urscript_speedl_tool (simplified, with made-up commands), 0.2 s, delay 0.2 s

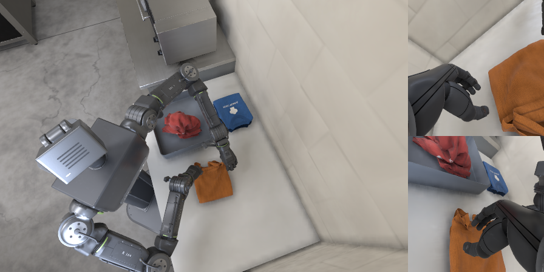R -112 1094 260, 2 100 -7, 43 5 90, 32, tips 13 17 104, 18 61 105, 4 62 105, -11 62 102, -23 64 92. L 54 1097 314, 1 100 -7, -48 6 87, 31, tips 12 -17 104, 18 -61 105, 3 -61 105, -10 -62 103, -23 -64 92. Base. Camera 1208, -5 92 40, 100 5 0

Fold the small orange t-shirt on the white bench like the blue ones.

right: speedl(in_tool([-0.106, -0.117, 0.054, -0.08, 0.06, -0.12]), a=5)
right: rq_move(154)
right: set_thumb([0.000, 0.000, 0.000])
right: set_index([0.000, 0.000, 0.000])
right: set_middle([0.000, 0.000, 0.000])
right: set_ring([0.000, 0.000, 0.000])
right: set_little([0.000, 0.000, 0.000])
left: speedl(in_tool([0.058, -0.153, 0.052, -0.11, -0.04, 0.00]), a=5)
left: rq_move(155)
left: set_thumb([0.000, 0.000, 0.000])
left: set_index([0.000, 0.000, 0.000])
left: set_middle([0.000, 0.000, 0.000])
left: set_ring([0.000, 0.000, 0.000])
left: set_little([0.000, 0.000, 0.000])
set_base([0.000, 0.000, 0.00])
